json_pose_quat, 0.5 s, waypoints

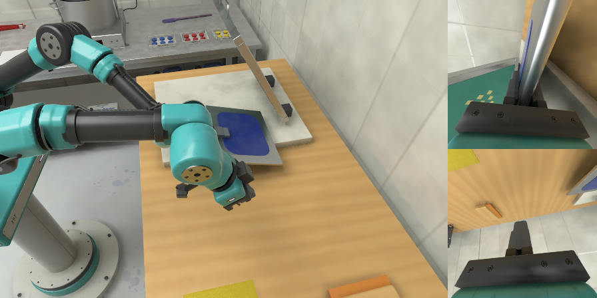R 872 -345 247, 51 11 -85, -14 99 5, 0. L 853 -17 107, 96 12 -24, -25 1 -97, 15. Camera 798 -706 784, 5 68 -73, 100 -8 0
{"right": {"position": [0.872, -0.345, 0.247], "rotation": [0.267, -0.060, 0.961, 0.043], "gripper": 0.000}, "left": {"position": [0.853, -0.017, 0.107], "rotation": [0.469, -0.582, 0.532, -0.398], "gripper": 0.015}}

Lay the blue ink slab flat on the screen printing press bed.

{"right": {"position": [0.871, -0.346, 0.247]}, "left": {"position": [0.822, 0.177, 0.113], "rotation": [0.477, -0.583, 0.513, -0.411], "gripper": 0.000}}
